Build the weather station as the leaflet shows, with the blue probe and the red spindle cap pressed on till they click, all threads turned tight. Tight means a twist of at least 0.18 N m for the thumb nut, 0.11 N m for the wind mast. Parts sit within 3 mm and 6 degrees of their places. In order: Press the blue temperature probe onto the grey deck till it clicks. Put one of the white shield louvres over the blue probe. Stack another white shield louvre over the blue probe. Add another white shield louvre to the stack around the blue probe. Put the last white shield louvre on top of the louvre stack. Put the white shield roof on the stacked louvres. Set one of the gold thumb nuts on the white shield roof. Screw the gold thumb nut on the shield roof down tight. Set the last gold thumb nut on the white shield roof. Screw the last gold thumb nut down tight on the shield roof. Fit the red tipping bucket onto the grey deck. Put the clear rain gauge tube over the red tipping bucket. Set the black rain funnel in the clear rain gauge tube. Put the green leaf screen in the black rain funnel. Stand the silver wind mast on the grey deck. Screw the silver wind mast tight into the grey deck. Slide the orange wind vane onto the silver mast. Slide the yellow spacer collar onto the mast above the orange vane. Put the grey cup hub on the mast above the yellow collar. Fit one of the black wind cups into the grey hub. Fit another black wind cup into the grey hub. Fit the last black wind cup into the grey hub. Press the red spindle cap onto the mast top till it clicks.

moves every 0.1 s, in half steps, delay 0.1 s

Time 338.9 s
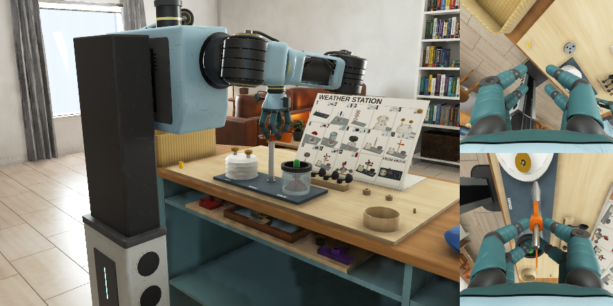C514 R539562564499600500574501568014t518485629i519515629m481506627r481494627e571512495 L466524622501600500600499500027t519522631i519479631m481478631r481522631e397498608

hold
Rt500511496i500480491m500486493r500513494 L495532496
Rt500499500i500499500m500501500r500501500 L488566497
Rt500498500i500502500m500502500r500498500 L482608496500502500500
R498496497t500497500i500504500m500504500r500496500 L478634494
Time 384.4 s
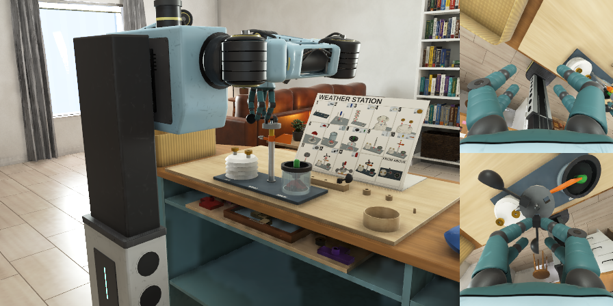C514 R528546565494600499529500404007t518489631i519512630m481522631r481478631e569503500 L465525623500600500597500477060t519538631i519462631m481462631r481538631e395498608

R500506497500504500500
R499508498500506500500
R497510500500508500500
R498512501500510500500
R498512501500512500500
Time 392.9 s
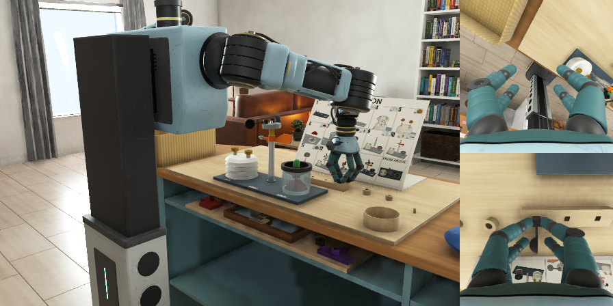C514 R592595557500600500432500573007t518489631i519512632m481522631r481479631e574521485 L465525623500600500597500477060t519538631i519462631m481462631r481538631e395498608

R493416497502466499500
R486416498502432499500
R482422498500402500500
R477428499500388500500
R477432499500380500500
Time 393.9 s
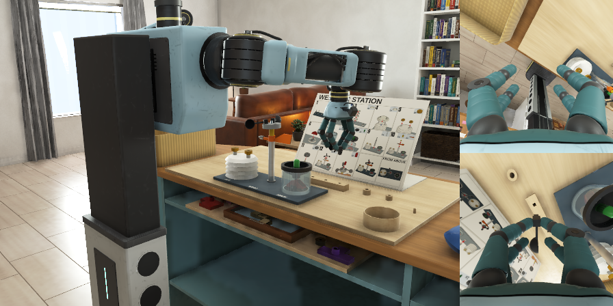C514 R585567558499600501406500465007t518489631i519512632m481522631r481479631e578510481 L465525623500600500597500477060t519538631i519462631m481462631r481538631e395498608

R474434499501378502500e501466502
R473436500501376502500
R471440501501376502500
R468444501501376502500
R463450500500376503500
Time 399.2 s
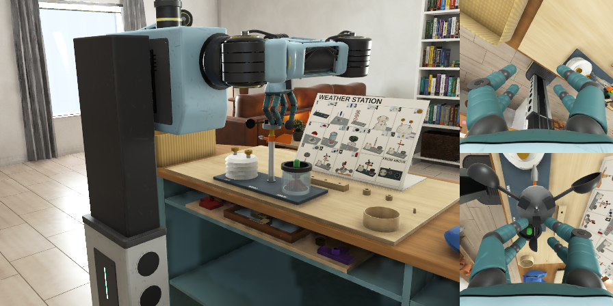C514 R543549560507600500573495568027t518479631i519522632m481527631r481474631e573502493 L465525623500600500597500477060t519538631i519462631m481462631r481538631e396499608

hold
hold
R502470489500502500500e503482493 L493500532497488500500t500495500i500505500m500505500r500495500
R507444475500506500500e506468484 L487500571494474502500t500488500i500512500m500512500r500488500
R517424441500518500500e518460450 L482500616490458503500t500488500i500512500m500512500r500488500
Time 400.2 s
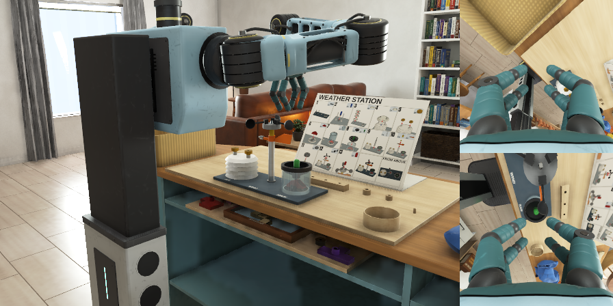C514 R548535544506600500584495555029t518477631i519523631m481522631r481477631e578493476 L460526650502599489599499511027t519522630i519479630m481479630r481521630e402498611

R558496348498540504500 L376552599488434497500t500497500i500505499m500505499r500495499
R556500349498540504500 L362560579489434495500t500508504i500489504m500489504r500510504
R558500348498538504500 L354566568491436494500r500515506
R560500346498536504500 L352568562490438493500
R561494348500538503500 L350568558490438493500t500502500
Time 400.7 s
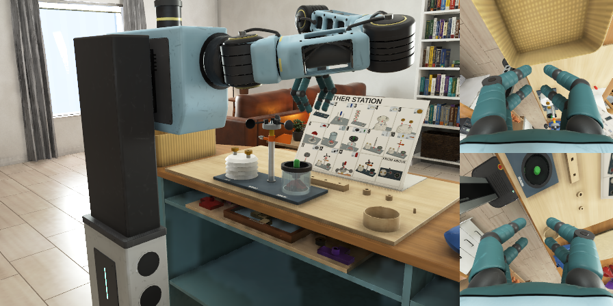C514 R559534518504600500594496533029t518477631i519523631m481522631r481477631e577496444 L441534668510598482587500549017t519518630i519485629m481485629r481515629e402500611

R561486355500542503500 L351564553491438491500
R568466382500544503500 L354556533491438491500
R576446414500542503500 L358548515493440490500
R578436444500538503500 L372536493494446492500
R571440469498528501500 L392524476497454492500
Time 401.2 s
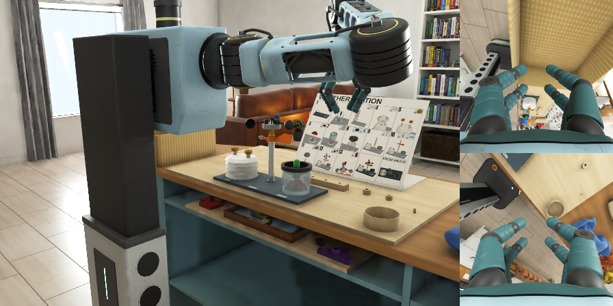C514 R573529491501600500600499505029t518477631i519523631m481522631r481477631e564500419 L410547678526595482557500582028t519522631i519478631m481478631r481522631e405501613

R563448482498522501500 L410512464498462494500
R556452489498516501500e516484523 L420504457498466494500
R553456492500516500500e514478522 L414498446497464492500
R551458493500516500500e507466517 L401498431497458490500e400496419
R543466494499514498500e504466512 L396498424496456488500e404498411
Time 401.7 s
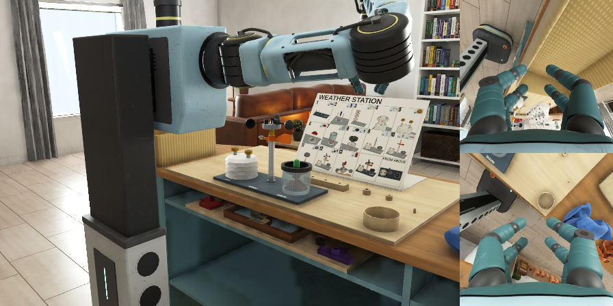C514 R585519487499600500599501489029t518477631i519523631m481522631r481477631e566497421 L392551673535593488532500595028t519522631i519478631m481478631r481522631e391502605

R528476495 L409500428496460488500
L432500446497470490500
L461498466498482494500
hold
hold
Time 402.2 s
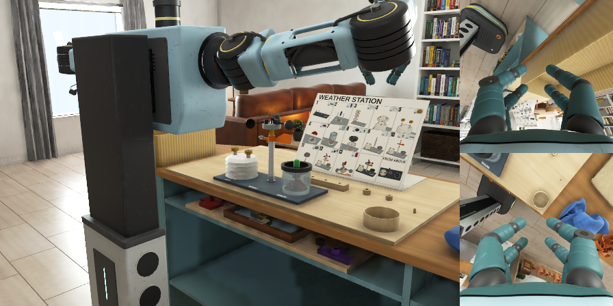C514 R590514487500600500599500483029t518477631i519523631m481522631r481477631e567493423 L376551661543590496509500600028t519522631i519478631m481478631r481522631e377502591

R500500497
hold
hold
hold
hold
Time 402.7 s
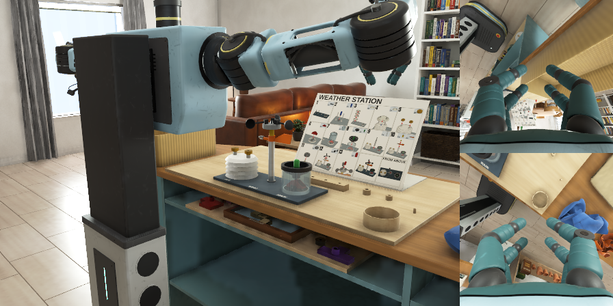C514 R591514487500600499599500483029t518477631i519523631m481522631r481477631e567493423 L376551661544590496507500600028t519522631i519478631m481478631r481522631e376501590

R500500497 L501498494
hold
hold
hold
hold
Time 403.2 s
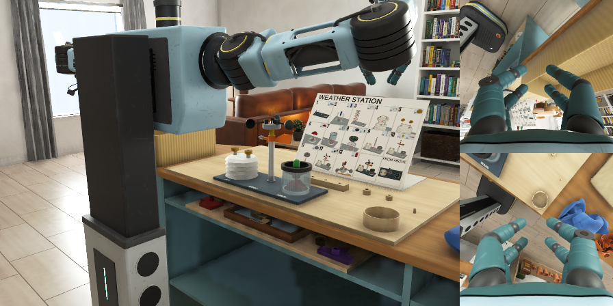C514 R591514487500600499599500483029t518477631i519523631m481522631r481477631e567493423 L376551660544590496507500600028t519522631i519478631m481478631r481522631e376501590

B500500499
B499501494
B498503486
B496505477
B495507469
B493509462
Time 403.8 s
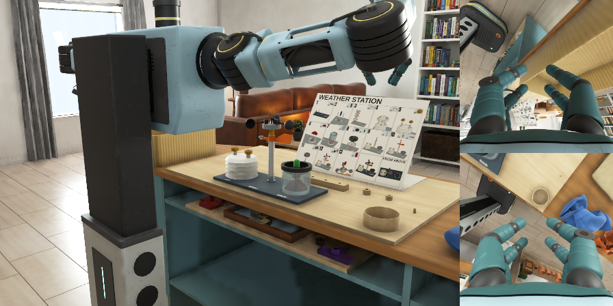C514 R589514482500600499598500479029t518477631i519523631m481522631r481477631e563493419 L381551663543590495511500599028t519522631i519478631m481478631r481522631e378501593

B492511455
B491512447
B491513441
B490515435
B489517430
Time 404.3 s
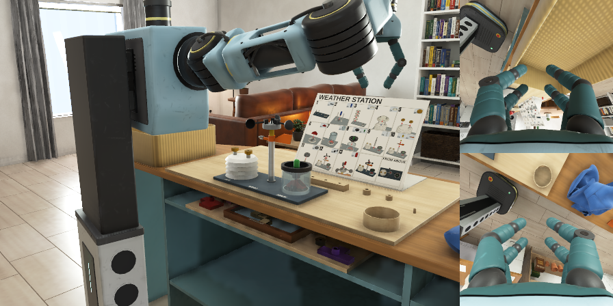C514 R578514462500600500593500463029t518477631i519523631m481522631r481477631e541493404 L404551676542590487528500596028t519522631i519478631m481478631r481522631e389501607

B488518425
B488518421
B487519418
B487519416
B486520414
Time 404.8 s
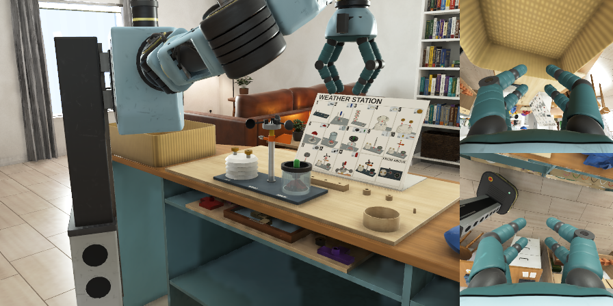C514 R554514434500600500579500439029t518477631i519523631m481522631r481477631e503493388 L445551687537590476553500585028t519522631i519478631m481478631r481522631e412501625

B486520413
B486521413
B487520413
B487520415
B487519417
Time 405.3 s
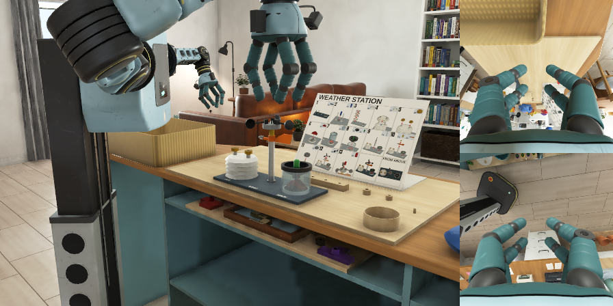C514 R519514411500600500556500417029t518477631i519523631m481522631r481477631e456493384 L493550686528590466577500564028t519522631i519478631m481478631r481522631e443501637

B488519420
B488518424
B489517429
B489515433
B490514439
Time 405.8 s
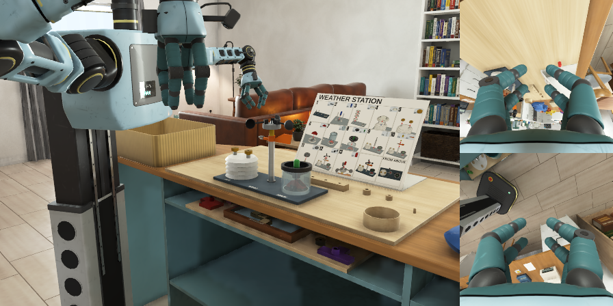C514 R482514401500600500531500405029t518477631i519523631m481522631r481477631e414493392 L535551672517590460592501540028t519522631i519478631m481478631r481522631e472501639

B491512445
B492511452
L499498498 B493509459
B495508467
B496506475
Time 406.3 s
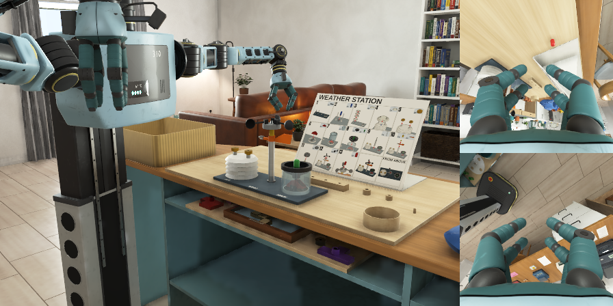C514 R456514400500600500512500401029t518477631i519523631m481522631r481477631e388493404 L560551656509590457598501522028t519522631i519478631m481478631r481522631e492501636

B497504483
B498502491
hold
hold
hold
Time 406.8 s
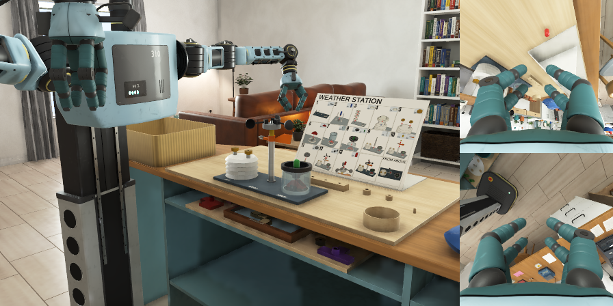C514 R449514401500600500507500400029t518477631i519523631m481522631r481477631e381493409 L567551651507590457599501516028t519522631i519478631m481478631r481522631e498501634

hold
hold
R497502500 L497500500
R497512500e500512500 L497510500e500512500
R497528500e500528500 L497526500e500528500
R497546500e500546500 L497544500e500544500
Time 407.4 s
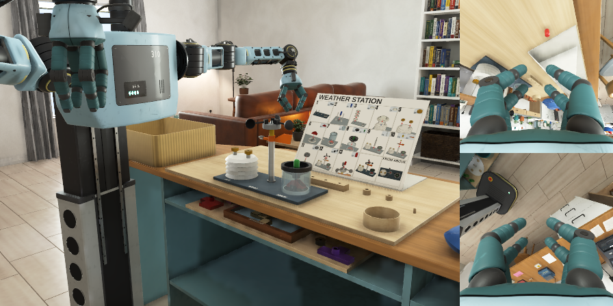C514 R449515401500600500507500400029t518477631i519523631m481522631r481477631e381493409 L566551651507590457599500516028t519522631i519478631m481478631r481522631e498502634

R497554500e500556500 L497554500e500554500
R497552500e500554500 L497552500e500556500
R497538500e500540500 L497538500e500542500
hold
hold
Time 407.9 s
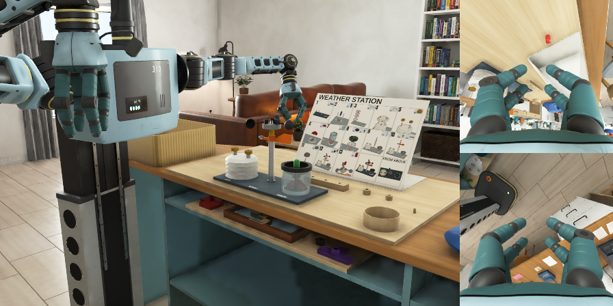C514 R449524401499600500507500400029t518477631i519523631m481522631r481477631e381503409 L567561651507590457599500516028t519522631i519478631m481478631r481522631e498511634

hold
hold
hold
L512526486500498500500
L527556473500494500500
L544590459500492500500
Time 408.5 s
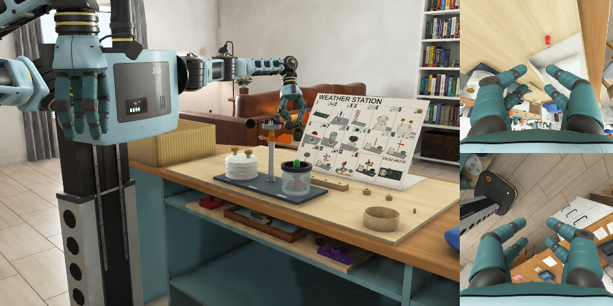C514 R449525401500600500507500400029t518477631i519523631m481522631r481477631e381504409 L567562651507590457599500517028t519522631i519478631m481478631r481522631e498512634

L551608454500490497500
L544604461
L530586473502494499500
R496500501 L515554487
hold
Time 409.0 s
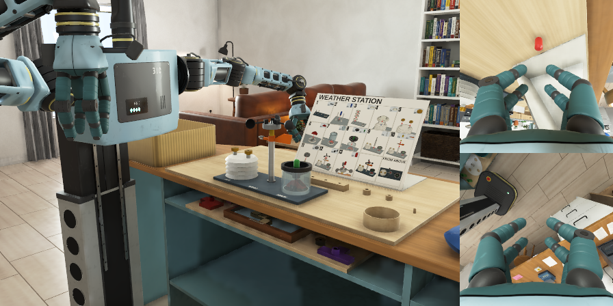C514 R449525401500600500507500400029t518477631i519523631m481522631r481477631e381504409 L576582643509590457598500521028t519522631i519478631m481478631r481522631e505515631

L500510500
L497502500
hold
hold
L497522500
L497544500499500498500
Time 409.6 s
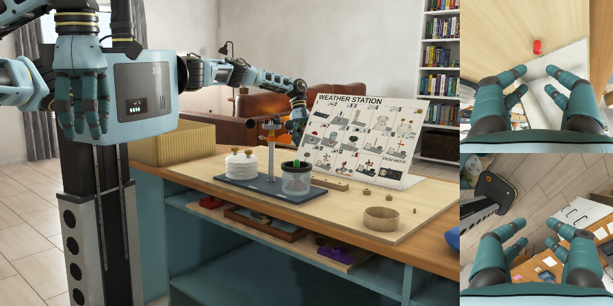C514 R449525401500600500507500400029t518477631i519523631m481522631r481477631e381504409 L576584642509590457598500522028t519522631i519478631m481478631r481522631e506516630

L498560501
L498558501
L498540504
hold
L497506502
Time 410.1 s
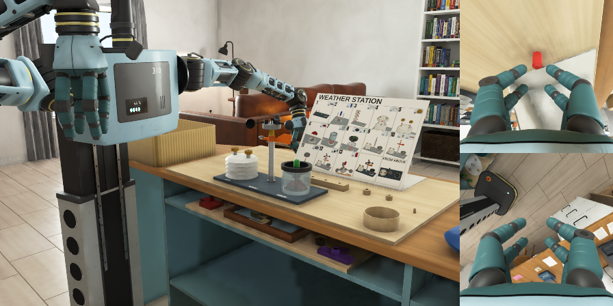C514 R449525401500600500507500400029t518477631i519523631m481522631r481477631e381504409 L577593642510590456598500522028t519522631i519478631m481478631r481522631e511518627

hold
hold
hold
Lt500495500i500505500m500505500r500495500
hold
Lt500495500i500505500m500505500r500495500
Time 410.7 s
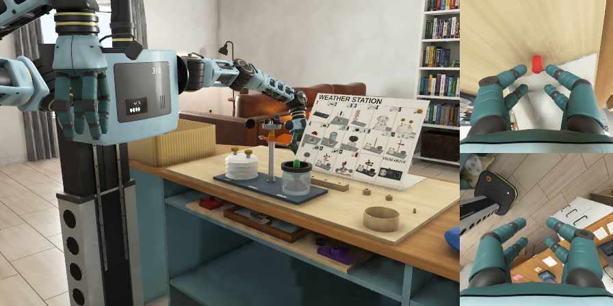C514 R449525401500600500507500400029t518477631i519523631m481522631r481477631e381504409 L576595642510590457598500522026t519521631i519479631m481479631r481521631e512518626

Lt500495500i500505500m500505500r500495500
Lt500495500i500505500m500505500r500495500
Lt500495500i500505500m500505500r500495500
Lt499500500i500501500m500505500r500495500
Lt500501500m500505500r500495500
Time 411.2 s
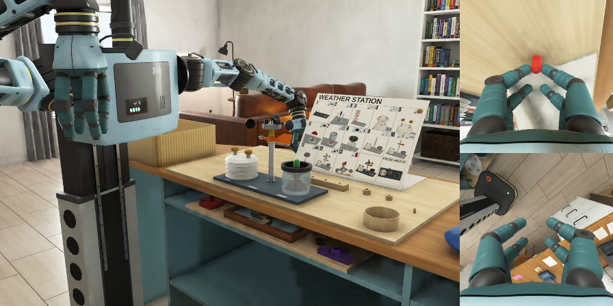C514 R449525401500600500507500400029t518477631i519523631m481522631r481477631e381504409 L576595642510590457598500522013t519514631i519485631m481486631r481514631e512518626

Li500500499m500505500r500495500
Lm500505500r500495500
Lt500498499i500502499m500501499r500499499
Lt500486494i500520492m500517491r500483491
Lt500476488i500535480m500531478r500469478
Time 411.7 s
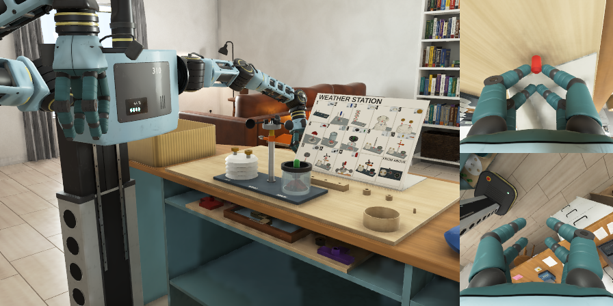C514 R449525401500600500507500400029t518477631i519523631m481522631r481477631e381504409 L576595642510590457598500522015t519515632i519484631m481493631r481507631e512518626

Lt500470481i500543467m500539466r500461466
L494494499i500542468m500537468r500463468
L480474500500504500500m500537468r500463468
L460450502500512500500t500472483
L422438504500526500500
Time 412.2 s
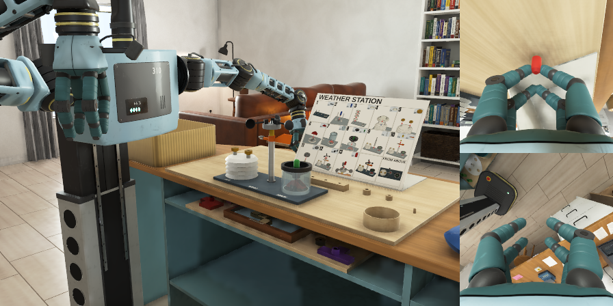C514 R449525401499600500507500400029t518477631i519523631m481522631r481477631e381504409 L576595642510590457598500522009t519512630i519487631m481495629r481505629e510517627

L383440508500538500500
L357444507500548500500e369476550
L344444501500552500500e366472540
L350436482497556500500
L357426462498558501500
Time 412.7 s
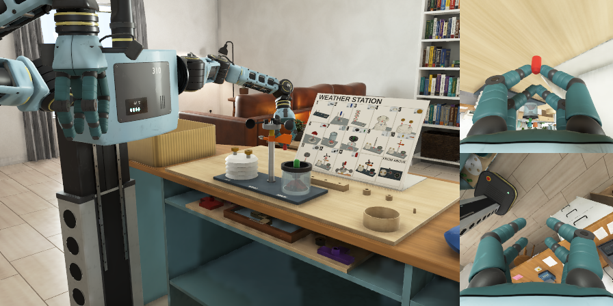C514 R449525401499600500507500400029t518477631i519523631m481522631r481477631e381504409 L555583643500590457600499499008t519512630i519487631m481495629r481505629e488512637

L379412434498558501500
L398402413498558501500
L413398400497556502500e428464492
L422394391498556504500e441470490
L427394388498554504500i500542467e451478491
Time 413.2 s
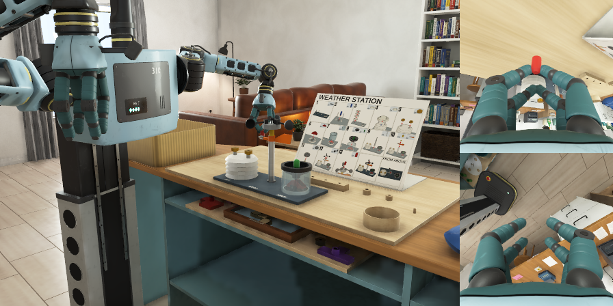C514 R449525401499600500507500400029t518477631i519523631m481522631r481477631e381504409 L532567631485591460592499462008t519512630i519487631m481495629r481505629e467503638

L428394386498554504500
L430396385496556505500
L435398382495556503500
L454408371495558503500
L479424360496560505500
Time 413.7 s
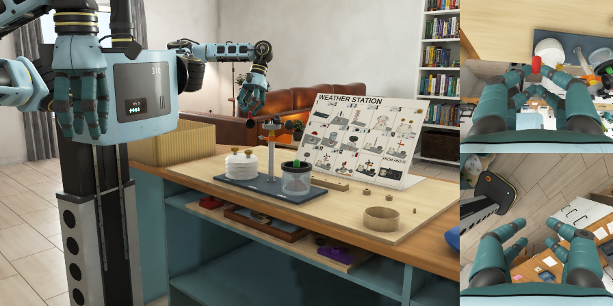C514 R449525401500600500507500400029t518477631i519523631m481522631r481477631e381504409 L519546609471591469573500431008t519512630i519487631m481495629r481505629e459499636

L513448353498560504500e626480503
L542470349498558504500e662468489
L560488351495554503500e688488474
L565500357493548505500
L554514383492538503500
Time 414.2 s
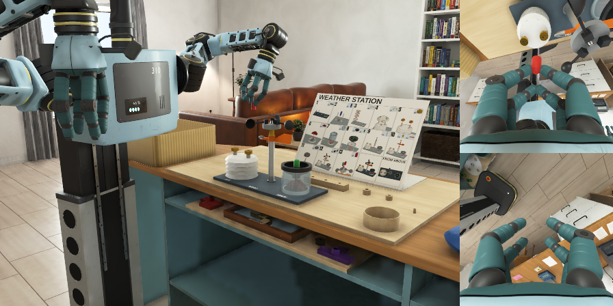C514 R449525401500600500507500400029t518477631i519523631m481522631r481477631e381504409 L521536582461591484541502409008t519512630i519487631m481495629r481505629e482494636

L537522414494528502500t500473484i500542466
L518520450
L507512475
hold
hold
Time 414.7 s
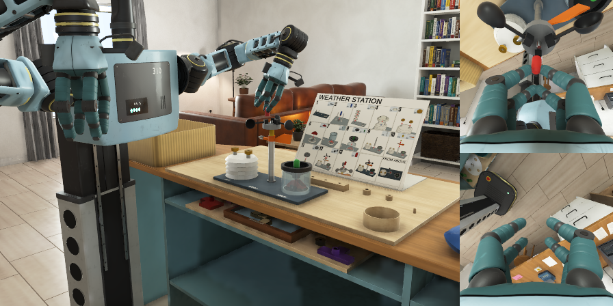C514 R449525400500600500507500400029t518477631i519523631m481522631r481477631e381504409 L529539566457590490523500403008t519512630i519487631m481495629r481505629e505502630

hold
hold
hold
hold
L501500502
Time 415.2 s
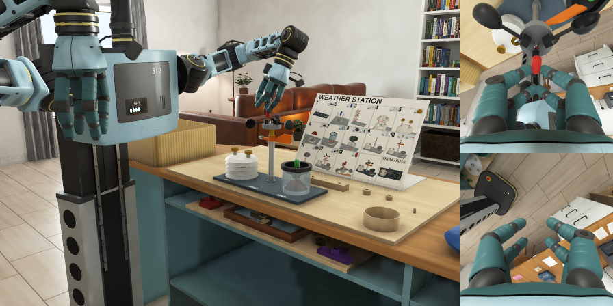C514 R449525400500600500507500400029t518477631i519523631m481522631r481477631e381504409 L530539566457590490523500403008t519512630i519487631m481495629r481505629e505503630

L506500501503500500500
L511502502504500502500
L511502502504500502500
L512506503507500503500
L511508502
L508510501506500501500
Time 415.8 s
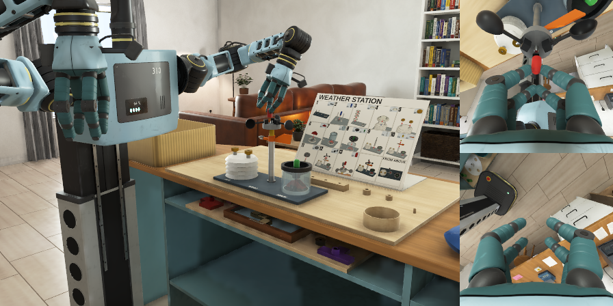C514 R449525400500600500507500400029t518477631i519523631m481522631r481477631e381504409 L531539566456589491523502403008t519512630i519487631m481495629r481505629e508504628

L504510502
L501512502
L500514503
L498514501
L498514501t500473485i500543465
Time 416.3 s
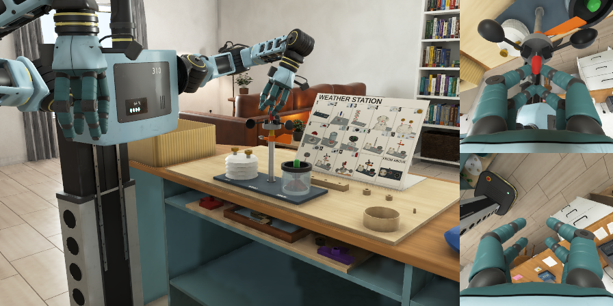C514 R449525400500600500507500400029t518477631i519523631m481522631r481477631e381504409 L533541566455589494523504403008t519512630i519487631m481495629r481505629e509506628

L498514501
L498514501
L498514501
L498516501
L498518501
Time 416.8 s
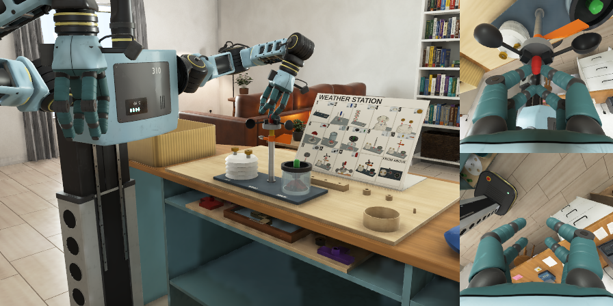C514 R449525401500600500507500400029t518477631i519523631m481522631r481477631e381504409 L533544566456589494523504403008t519512630i519487630m481495629r481505629e509505628

hold
Lt500472482i500541468
hold
hold
hold
